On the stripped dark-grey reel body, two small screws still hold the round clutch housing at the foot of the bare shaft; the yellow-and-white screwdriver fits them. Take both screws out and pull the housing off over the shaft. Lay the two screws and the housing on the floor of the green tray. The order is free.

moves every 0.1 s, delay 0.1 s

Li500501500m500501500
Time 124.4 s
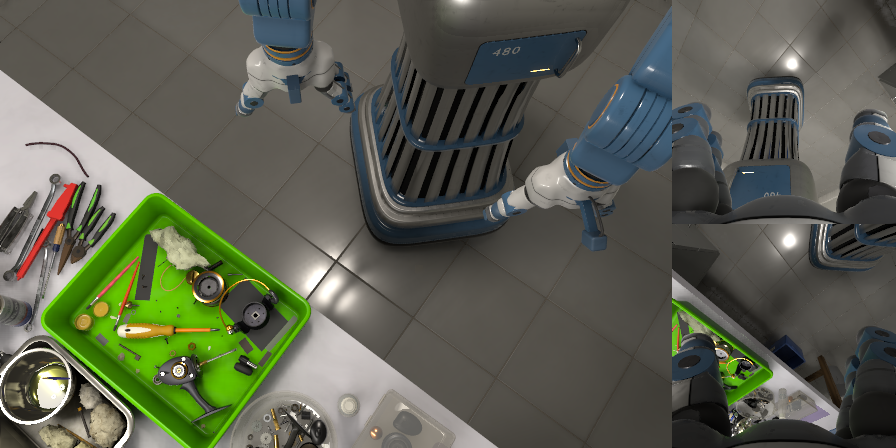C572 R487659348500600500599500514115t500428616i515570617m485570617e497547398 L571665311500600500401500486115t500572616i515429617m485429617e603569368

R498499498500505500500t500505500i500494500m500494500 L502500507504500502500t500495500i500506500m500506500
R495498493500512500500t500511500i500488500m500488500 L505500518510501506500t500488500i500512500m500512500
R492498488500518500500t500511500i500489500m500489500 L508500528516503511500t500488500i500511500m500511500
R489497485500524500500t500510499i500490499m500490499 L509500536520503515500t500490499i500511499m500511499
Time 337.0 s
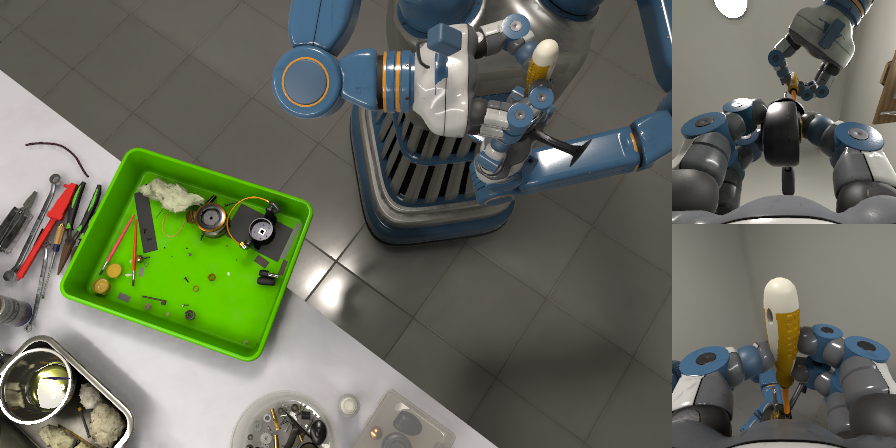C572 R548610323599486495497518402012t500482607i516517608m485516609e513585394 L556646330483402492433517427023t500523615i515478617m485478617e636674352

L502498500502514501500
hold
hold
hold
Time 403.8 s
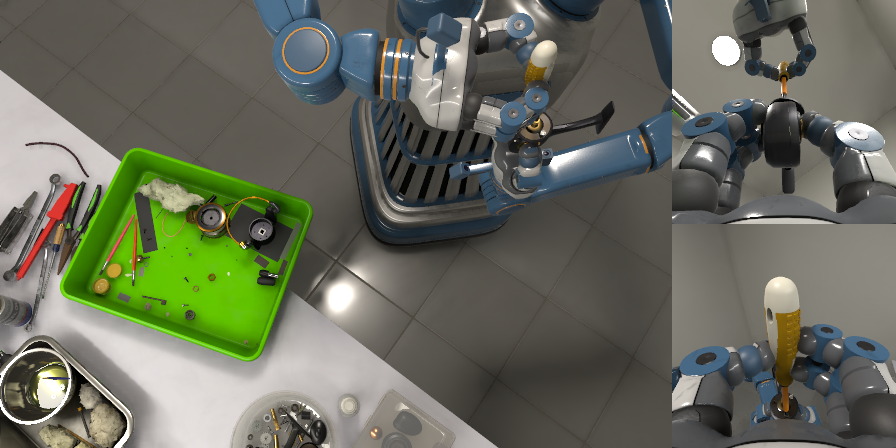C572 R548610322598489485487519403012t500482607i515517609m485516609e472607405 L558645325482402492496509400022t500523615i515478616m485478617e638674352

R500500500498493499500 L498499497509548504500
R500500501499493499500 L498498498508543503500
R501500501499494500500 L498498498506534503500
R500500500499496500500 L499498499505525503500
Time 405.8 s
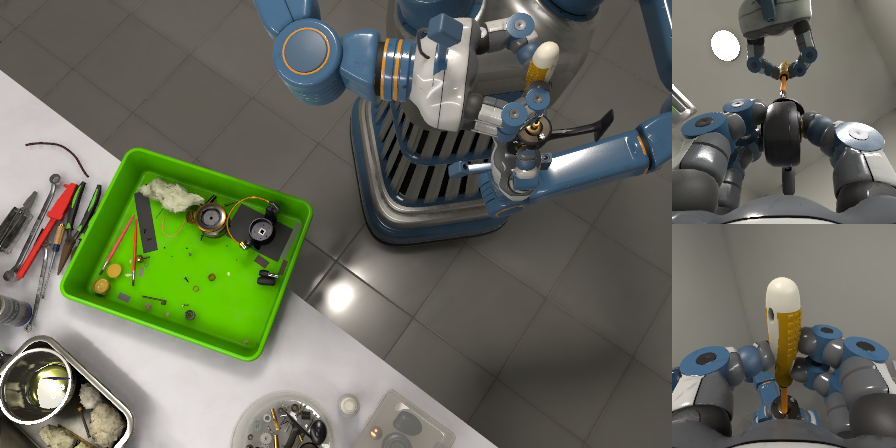C572 R548609322598489482485519403012t500482607i515517609m485516609e472607405 L559646325482402493509506401023t500523615i515478617m485478617e638674352

R500499500501508501500 L498498504490449495500
R501499501502508500500 L498499504490448496500
R501499501502507500500 L497499503490448496500
R500499501501507501500 L496499502490448495500
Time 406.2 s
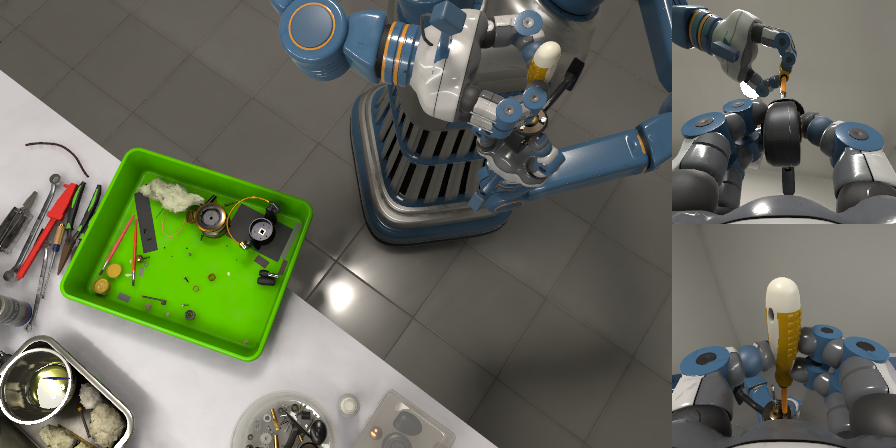C572 R548609322595491470473522406012t500482607i515517609m485516609e474604411 L558646327481402492577490437023t500523615i515478617m485478617e639676353

R500499500501508501500 L496499502490448495500e499502500
R500499501502508501500e504494514 L496499502490448496500e498503500
R501498501502508502500 L496499501490448496500e498506501
R502499501501508503500 L496500499490448496500e497507501
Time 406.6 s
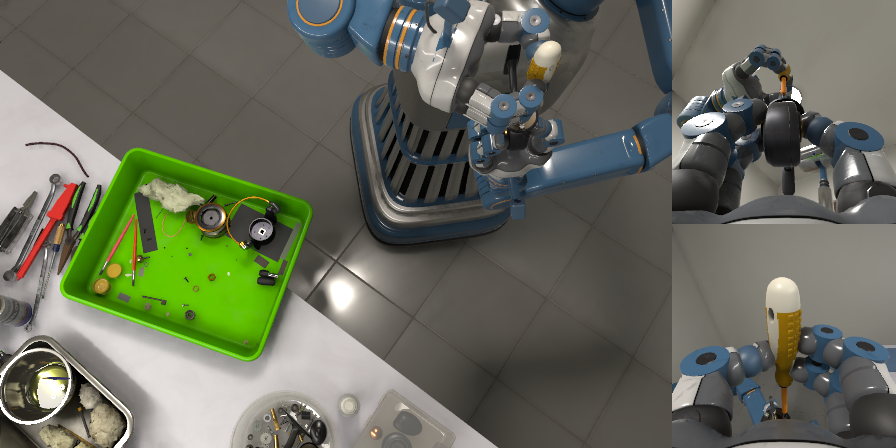C572 R548609322591493459462523411012t500482607i515517609m485516609e475602417 L556646328480402492597479512023t500523615i515478617m485478617e638678353

R503499501501507504500 L497500498491449496500e498507501
R504498500501507505500i501490493m500492495 L496499498491449495500
R506498501501508506500 L497499497490448495500
R507498501500508507500 L499500497490448496500
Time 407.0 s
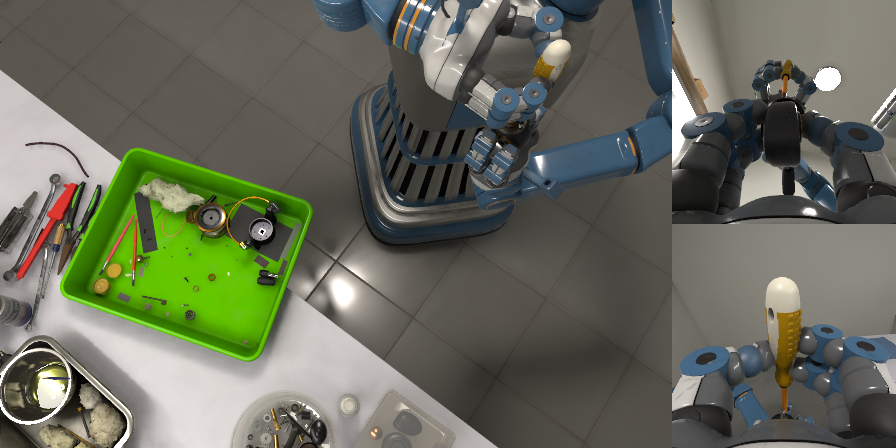C572 R550608322586500449450521416012t500482607i515517609m485516609e477601422 L554646327480402490557480580023t500523615i515478617m485478617e637681354

R506498501500508507500 L499500497490448496500
R506498501500507507500 L500499496490448495500
R506499501500507507500 L501498496490448495500
R506499501500508507500 L501499497490448496500
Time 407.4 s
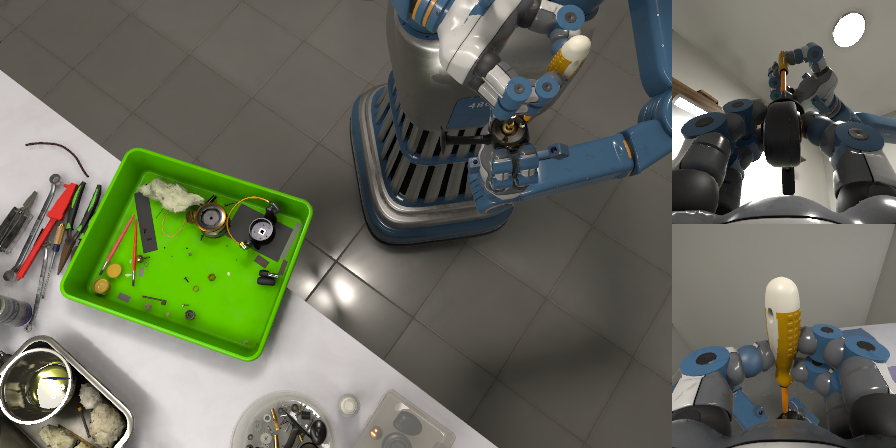C572 R553608323579509439439515423012t500482607i515517609m485516609e480598427 L554646325481402490481494598023t500523615i515478617m485478617e636685354

R506499501499508506500 L502499497490449496500
R505499501499507505500 L502498497490449496500
R503499501500507504500 L503498498491452496500
R502499501500507503500 L503498499492458496500
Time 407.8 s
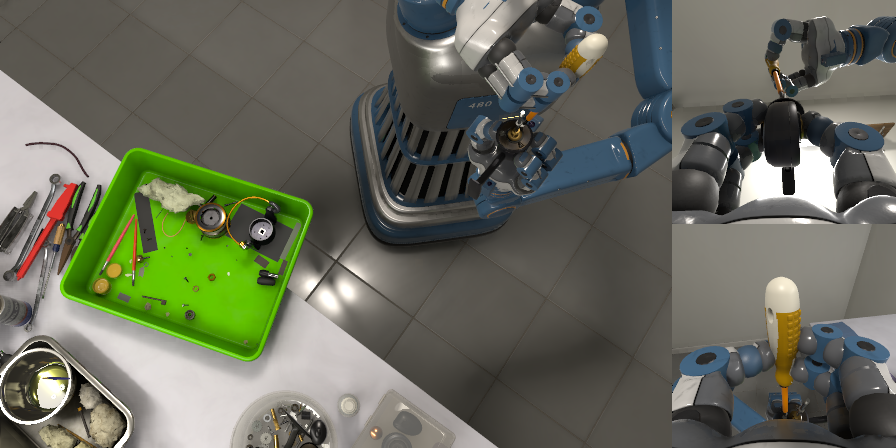C572 R555608323570515430429509430012t500482607i515517609m485516609e483595430 L555646323482402491418510556023t500523615i515478617m485478617e636688355

R502499501499505502500 L503498500493466497500e501502501
R501499500500504501500 L502499500495474498500
L500499500497483498500
R500500501500501500500 L501499500498491499500
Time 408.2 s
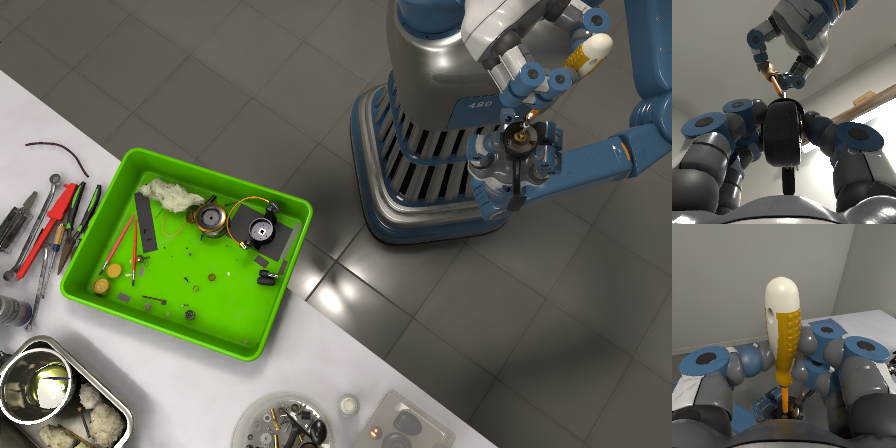C572 R556607323564517425423507436012t500482607i515517609m485516609e486594432 L556646323482402491402517511023t500523615i515478617m485478617e637690356

R500500501 L500499500499496500500
hold
L500499501
L501499501500500500500
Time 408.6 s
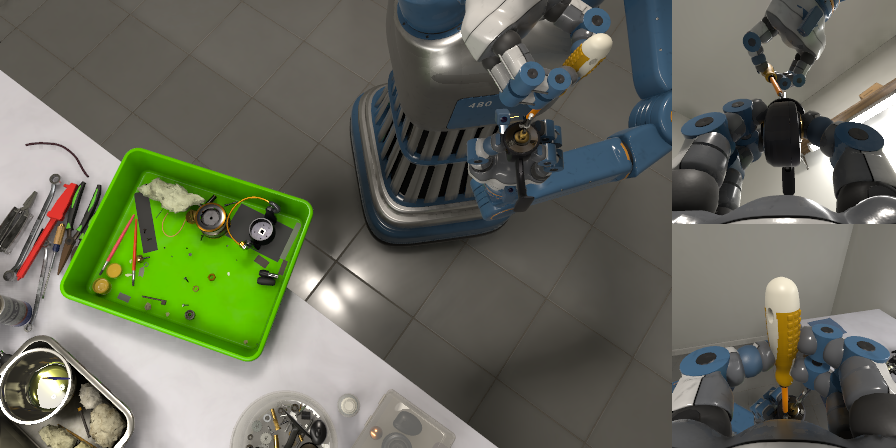C572 R556608323564517425423507436012t500482607i515517609m485516609e486594433 L556646323482402491402517505023t500523615i515478617m485478617e637691357

hold
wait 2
R500501501
hold
hold
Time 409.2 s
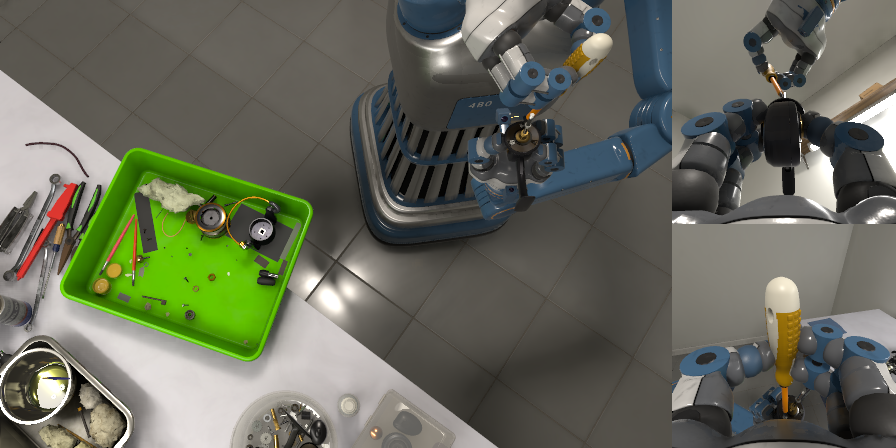C572 R556608323564517425423507436012t500482607i515517609m485516609e485594433 L556646323482402491402517505023t500523615i515478617m485478617e637691357

R500500500
hold
hold
hold
